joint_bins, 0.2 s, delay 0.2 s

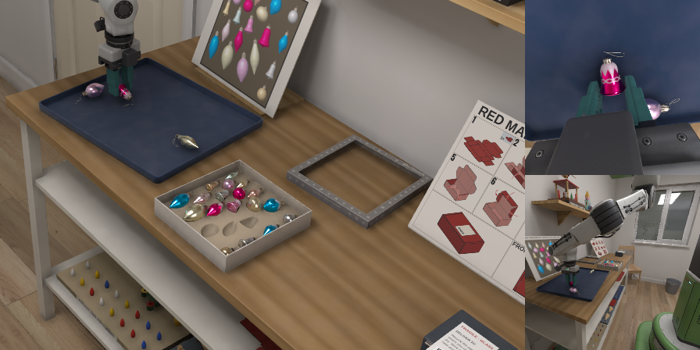R joints -81 67 115 86 -67 -65 66, 692 222 38, 0 0 -100, -99 -16 0, 33. Torso joints 549. Base. Camera -292 -1285 1087, 57 57 -59, 75 -66 9

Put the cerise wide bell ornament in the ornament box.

130 128 123 149 134 116 88 83 128 128 128 128
